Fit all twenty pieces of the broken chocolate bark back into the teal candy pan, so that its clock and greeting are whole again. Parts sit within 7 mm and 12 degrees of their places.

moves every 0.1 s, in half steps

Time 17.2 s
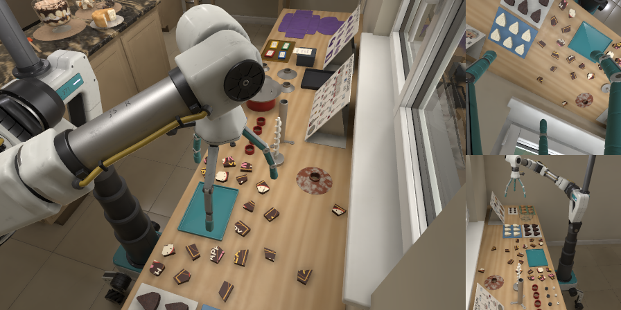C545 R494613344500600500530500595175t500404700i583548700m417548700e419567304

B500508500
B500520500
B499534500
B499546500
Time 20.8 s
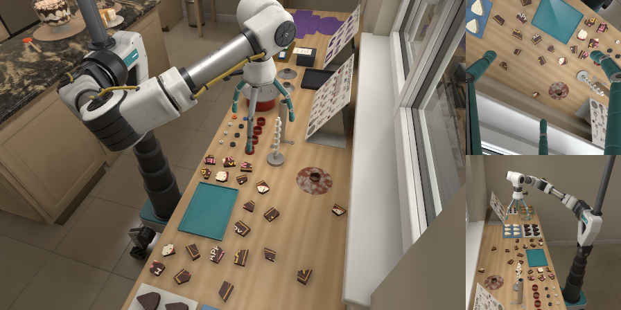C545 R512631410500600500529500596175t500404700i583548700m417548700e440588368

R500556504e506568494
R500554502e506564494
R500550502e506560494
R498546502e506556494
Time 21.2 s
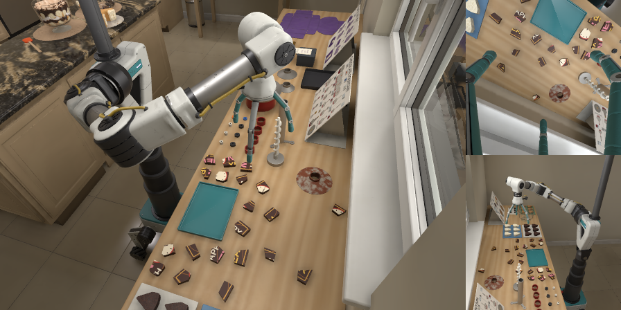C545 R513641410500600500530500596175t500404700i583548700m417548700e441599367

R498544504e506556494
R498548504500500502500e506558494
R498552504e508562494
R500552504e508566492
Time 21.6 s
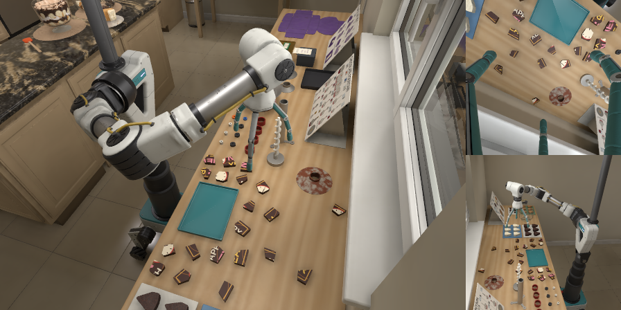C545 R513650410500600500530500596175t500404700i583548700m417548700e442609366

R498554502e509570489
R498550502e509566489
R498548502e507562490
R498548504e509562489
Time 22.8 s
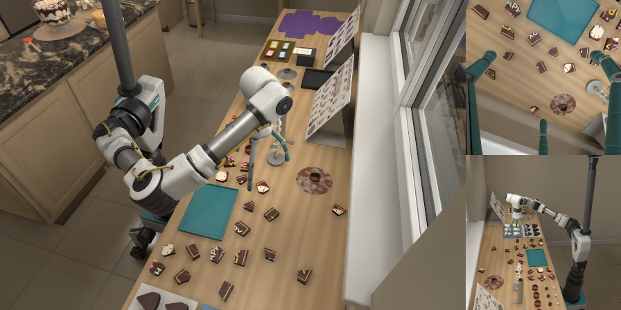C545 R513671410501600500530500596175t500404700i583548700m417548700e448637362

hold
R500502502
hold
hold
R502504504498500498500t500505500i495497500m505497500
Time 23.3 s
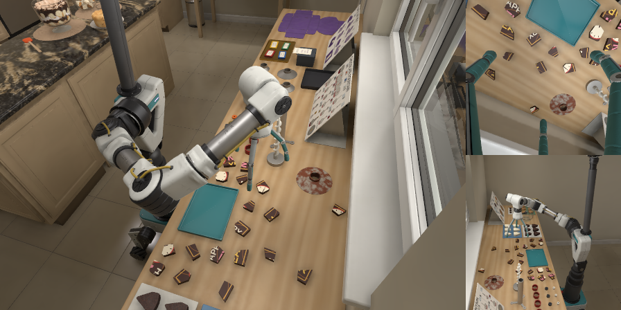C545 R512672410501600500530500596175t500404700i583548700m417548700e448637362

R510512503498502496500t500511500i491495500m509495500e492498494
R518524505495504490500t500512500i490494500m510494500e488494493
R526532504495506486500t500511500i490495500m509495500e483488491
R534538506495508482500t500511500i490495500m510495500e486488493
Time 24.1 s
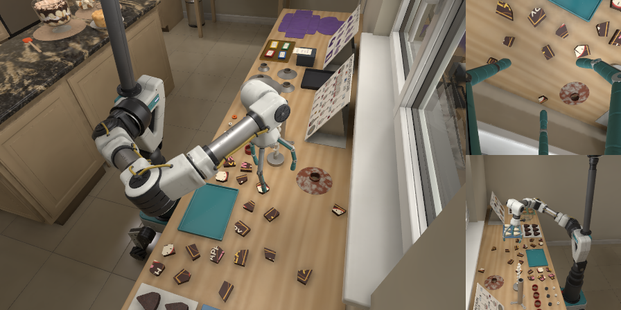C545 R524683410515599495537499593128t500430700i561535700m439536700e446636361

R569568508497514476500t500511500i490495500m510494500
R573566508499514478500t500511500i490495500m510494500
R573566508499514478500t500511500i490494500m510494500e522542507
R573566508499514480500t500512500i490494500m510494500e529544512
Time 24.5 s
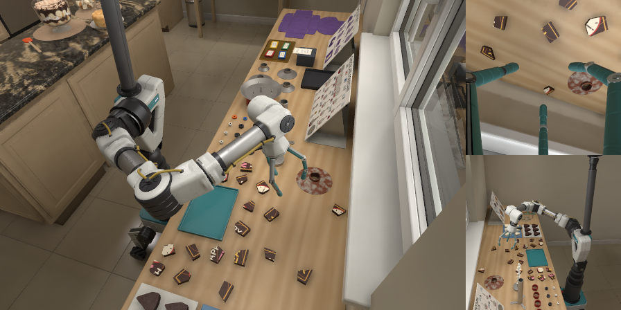C545 R538696411528595491545495589096t500446700i547528700m452527700e450642362

R573566508499514484500t500512500i490494500m510494500
R573564508501514486500t500512500i490494500m510494500
R573562508501514486500t500512500i490494500m511494500
R573562508503514488500t500512500i489494500m511494500
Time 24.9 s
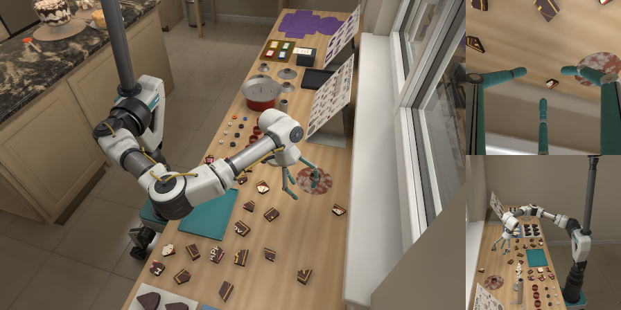C545 R550706412535593488551492585070t500460700i537521700m463521700e456648366

R574560506503514490500t500513500i489494500m511494500
R574560506503514490500t500513500i489494500m511494500
R574560506504514492500t500513500i489493500m511494500
R575560508504514492500t500513500i489493500m511494500
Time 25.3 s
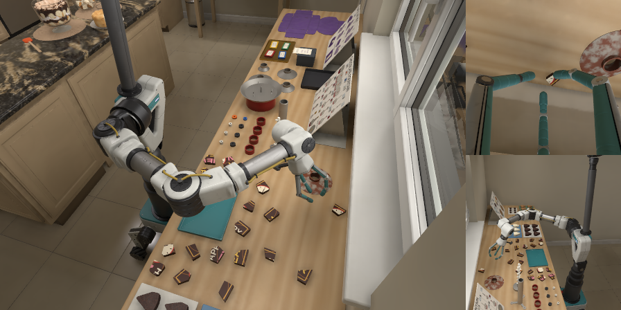C545 R566719412539591487559486580035t500478700i521513700m479512700e463654372

R575558508504512494500t500511500i489493500m511494500
R575558508506512494500t500506500i495497500m505497500
R572554506506512496500t500503500i495497500m505497500
R564552504506512496500t500504498i496498498m504497498
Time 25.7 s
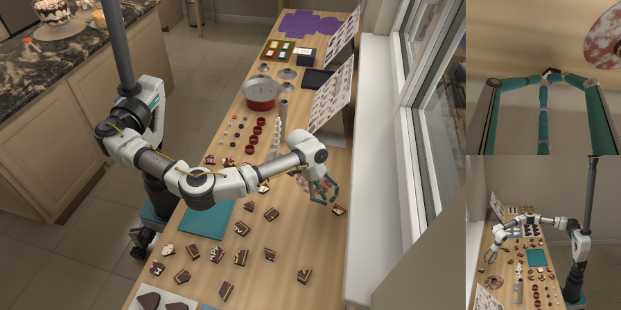C545 R579729413540591487564482575013t500489700i512507700m488507700e470661381

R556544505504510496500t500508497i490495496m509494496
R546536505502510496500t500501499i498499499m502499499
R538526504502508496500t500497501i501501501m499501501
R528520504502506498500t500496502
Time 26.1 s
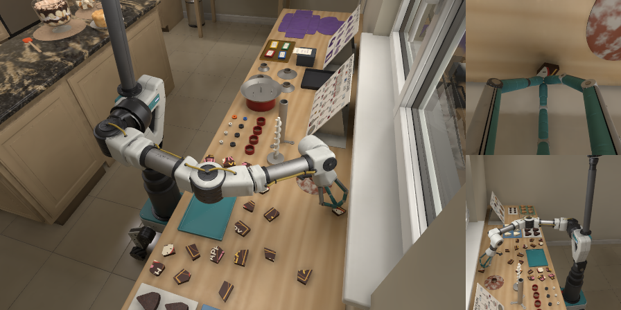C545 R587736413541590486568480571002t500493698i506504698m493504698e476665390

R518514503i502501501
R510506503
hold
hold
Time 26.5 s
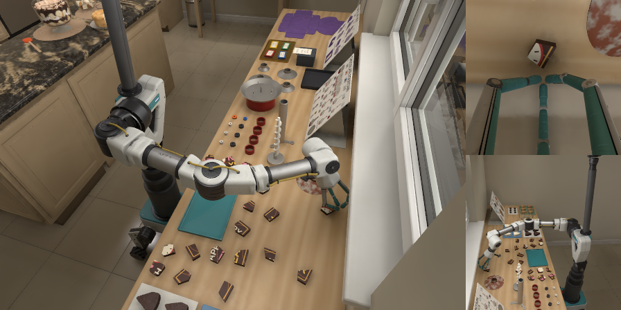C545 R591739414541590486569479569007t500490700i509505699m491505699e477666393

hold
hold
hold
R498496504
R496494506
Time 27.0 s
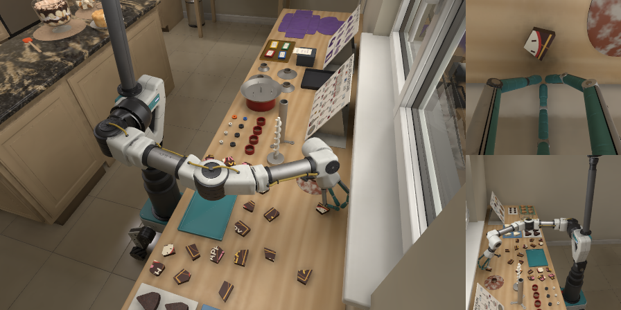C545 R591739414541590486569479569007t500490700i509505699m491505699e477666393

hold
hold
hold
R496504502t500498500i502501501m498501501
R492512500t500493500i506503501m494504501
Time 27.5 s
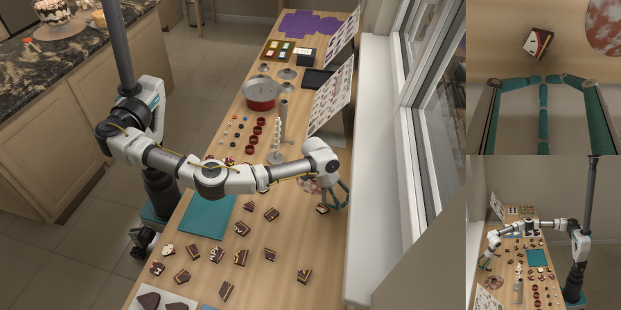C545 R591738414541590486569479569008t500489700i509505699m491505699e477666392

R490522501i506503500
R490526503
R490524503
R488518503
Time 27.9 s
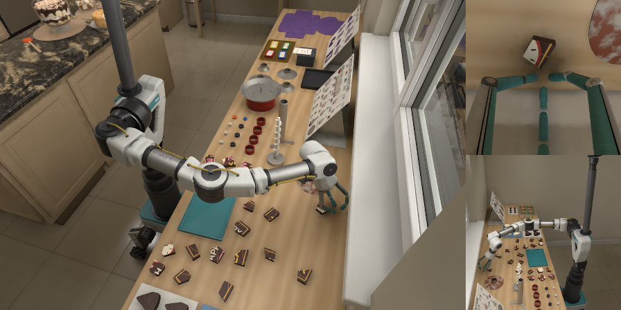C545 R589743414541590486569479569021t500483700i515508699m485509700e476668391

R484508503
R476502505
R470498508
R466496506
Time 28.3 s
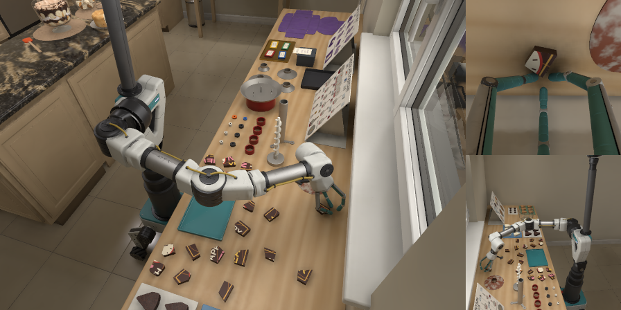C545 R586744414541590486569479569021t500483700i515508699m485509700e475669388

R462496504
R458498506e480494469
R446498507e476492463
R436498510e472492458
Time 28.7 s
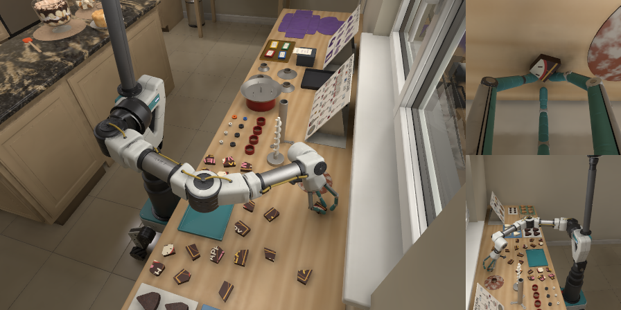C545 R579744415541590486569479569021t500483700i515509699m485509700e471668382

R426498510
R423500512e461528454
R425498512e456568458
R427498512e454592467
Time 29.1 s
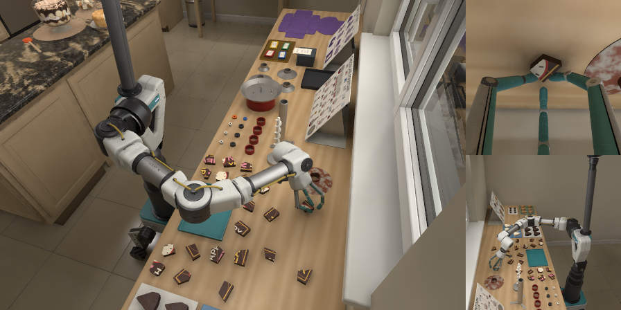C545 R566744417541590486569479569022t500483700i515509699m485509700e464671374

R438496508500502500500e461586476
R450496505e467568484
R464496504e477546489
R476496503e486530495
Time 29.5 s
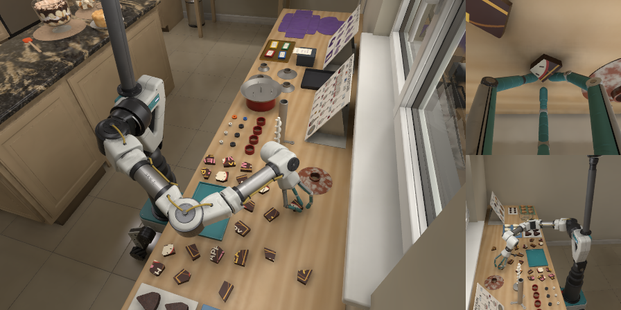C545 R558744418541590487569478569022t500483700i515509699m485509700e458683371

R490490503
R500482502
R510470501
R512462501
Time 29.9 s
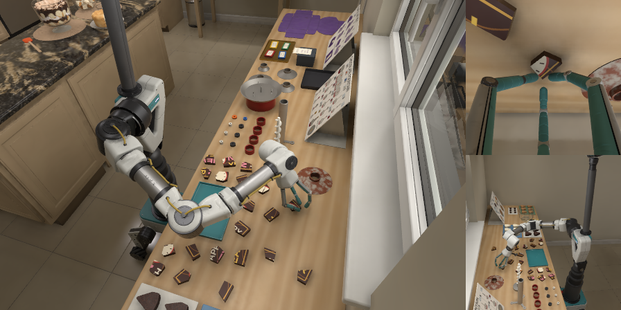C545 R556742418541590486570479569022t500483700i515509699m485509700e458684371

R510468501
R504482504
hold
hold
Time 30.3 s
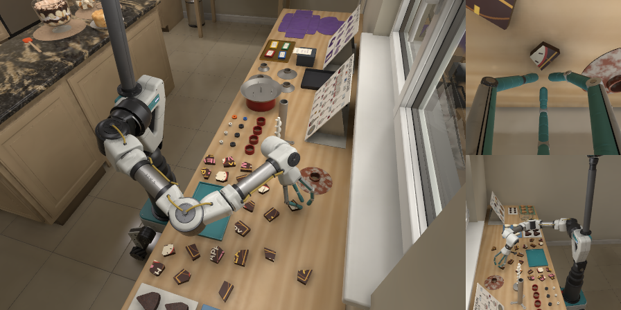C545 R558738418541590486570479569022t500483700i515509699m485509700e459682371

hold
R498492502t500498500i502501500m498501500
R498488498500500502500t500492500i507504500m493504500
R498486474505498514500t500487500i511507500m488506500
R497488442508498528500t500484500i514508500m485508500
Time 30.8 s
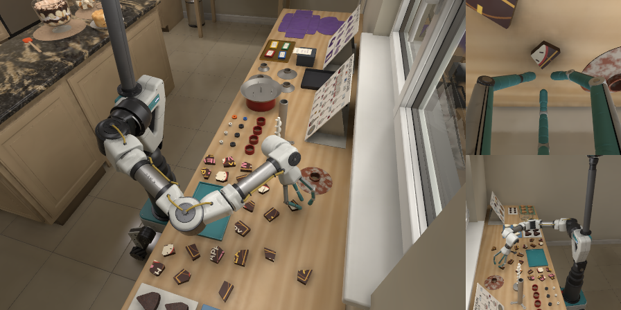C545 R558737417539591487570480569036t500475700i521512699m479512700e460682371

R494492400512498539500i510506500
R491494372515496547500
R486494355515496543500
R483494349512496537500
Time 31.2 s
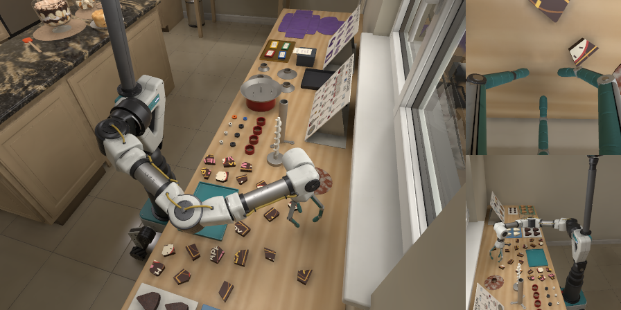C545 R555737397515599495572492569059t500464700i531518699m468518700e460677371

R479496349508496528500
R479496349505496520500
R477496351503496512500
R478496355500496506500
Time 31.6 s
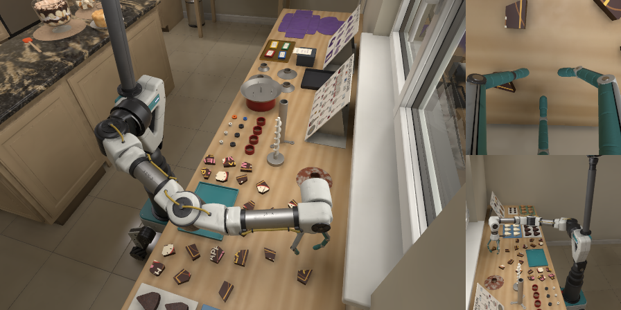C545 R551737374502600500571499570059t500464700i531518699m468518700e461673370

R479498375498496502500
R482498401
R489498443
R495496474
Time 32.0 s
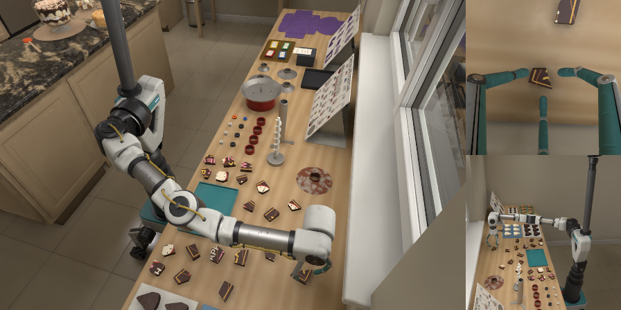C545 R548737351500600501569500572059t500464700i531518699m468518700e460669369

hold
hold
hold
hold
R498502504
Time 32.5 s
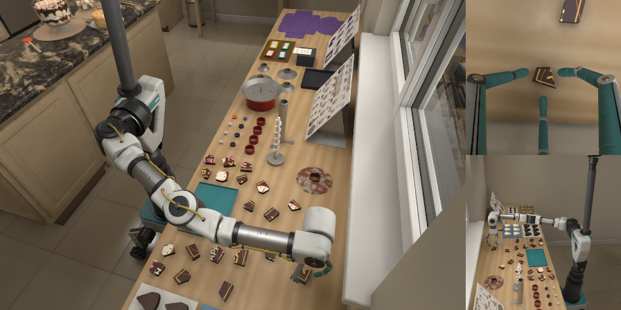C545 R548737350500600500570500572059t500464700i531518699m468518700e460669369

R498506504
R498510502
R498512502
R498512502
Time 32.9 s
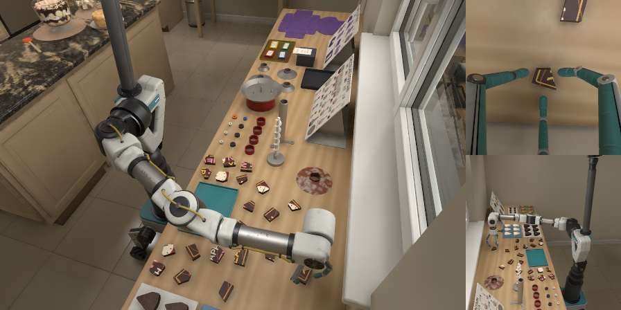C545 R548739350500600500570500572059t500464700i531518699m468518700e460670369

R498510504500498500500
R498510504
R498510502
R498512502
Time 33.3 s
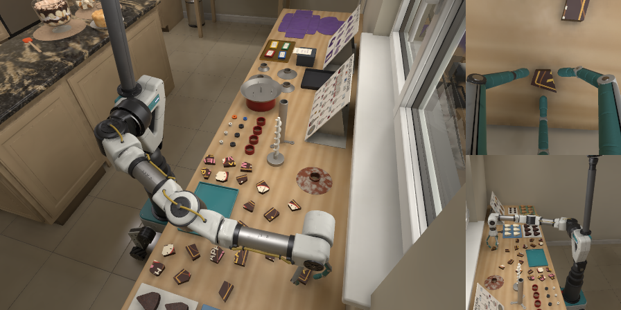C545 R548742350500600500569500573059t500464700i531518699m468518700e460671369

R498510502
R496510502
R496508502
R496508502
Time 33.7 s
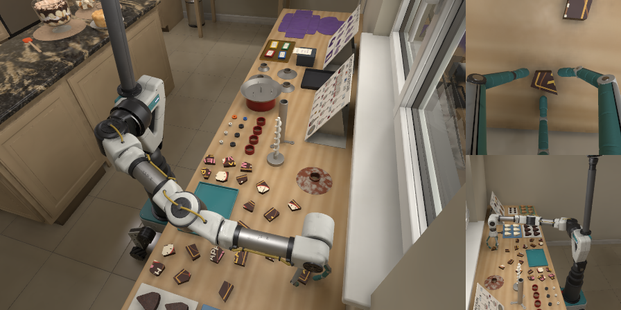C545 R548744350500600500569500572059t500464700i531518699m468518700e460672369

R498506504
R498504504
R498504504
R496504502
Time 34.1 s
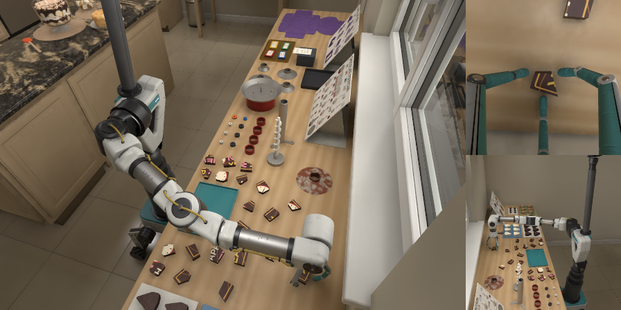C545 R548746350500600500569500572059t500464700i531518699m468518700e460673370

R496504502
R498504502
R498506502
R498508502
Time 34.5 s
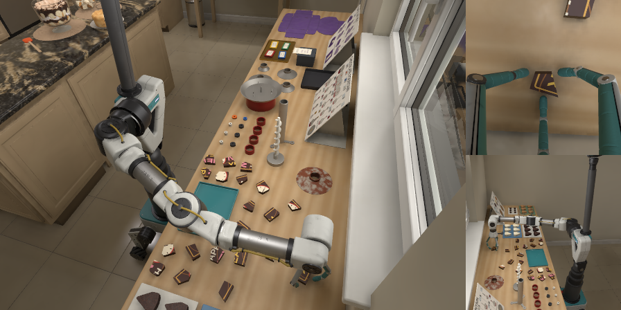C545 R548746350500600500569500572059t500464700i531518699m469518699e460673370

R496496504
hold
hold
Rm500501500
R498498502
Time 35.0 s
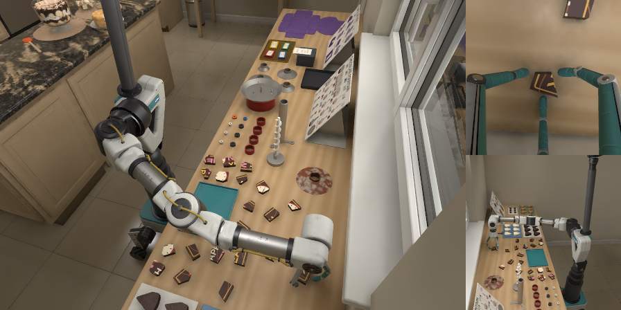C545 R548746350500600500569500572059t500464700i531518699m468518700e460673369

R498498502
R498494504t500505500i496498500m504498500
R498490504m504498500
R498488504t500505500i496498500
